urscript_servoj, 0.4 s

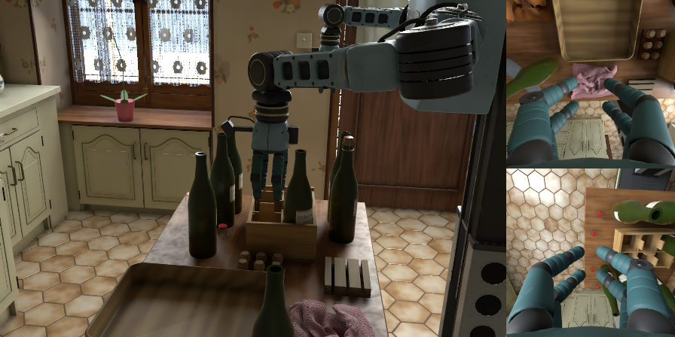R joints 104 110 -103 126 87 -93 -79, 309 -440 393, 0 0 -100, -10 99 0, 14, tips 19 -15 131, 19 15 131, -19 15 131, -19 -15 131. L joints 99 82 -109 125 -95 80 -46, 376 316 348, 1 -1 -100, 1 -100 1, 33, tips 18 24 131, 19 -25 131, -19 -25 131, -19 25 131. Torso joints 872. Base. Camera 248 1240 724, 16 -93 -34, -98 -18 1
servoj([1.8203, 1.9137, -1.7928, 2.2076, 1.5129, -1.6257, -1.3715]) # right
rq_move(222) # right
set_thumb([0.019, -0.015, 0.131]) # right
set_index([0.019, 0.015, 0.131]) # right
set_middle([-0.019, 0.015, 0.131]) # right
set_ring([-0.019, -0.015, 0.131]) # right
servoj([1.7196, 1.4300, -1.9029, 2.1816, -1.6572, 1.3935, -0.8070]) # left
rq_move(180) # left
set_thumb([0.018, 0.024, 0.131]) # left
set_index([0.019, -0.025, 0.131]) # left
set_middle([-0.019, -0.025, 0.131]) # left
set_ring([-0.019, 0.025, 0.131]) # left
set_torso([0.872])
set_base([0.000, 0.000, 0.0000])

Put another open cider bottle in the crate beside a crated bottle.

servoj([1.8199, 1.9104, -1.7935, 2.2060, 1.5120, -1.6254, -1.3699]) # right
set_ring([-0.019, -0.014, 0.131]) # right
servoj([1.6851, 1.7059, -1.8623, 2.0591, -1.6637, 1.4185, -1.1908]) # left
set_base([0.000, 0.000, 0.0001])
